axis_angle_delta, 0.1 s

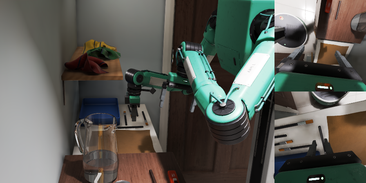R 504 -207 53, 0 0 -100, 0 100 0, 28. L 375 132 234, 18 0 -98, 98 0 18, 110. Base. Camera 639 1175 618, -10 -95 -30, -99 10 2

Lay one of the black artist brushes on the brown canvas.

right position: 2.3 0.3 -1.3; rotation: 0.32 -0.94 0.09 0.2
left position: 0.0 0.0 0.0; rotation: -0.28 -0.96 -0.06 0.1
base: 0.0 0.0 0.0
